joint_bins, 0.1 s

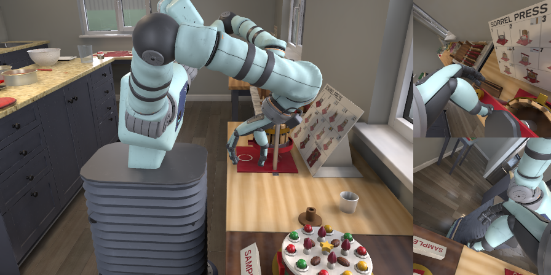R joints -7 139 7 105 -71 124 -17, 319 -376 299, 0 0 -100, -97 25 0, 44, tips 13 11 105, 20 67 106, 6 68 106. L joints 135 71 -116 115 -128 116 -87, 479 284 288, 0 -1 -100, -32 -95 1, 50, tips 5 -11 104, 20 -74 105, 5 -74 105. Torso joints 204. Base. Camera 280 -1034 629, -7 92 -39, 100 7 -2

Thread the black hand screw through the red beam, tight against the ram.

130 127 127 129 128 128 129 139 128 128 128 128 128 128 128 128 128 128 123 131 129 130 130 133 176 129 129 128 128 128 128 128 128 128 128 128 128 128
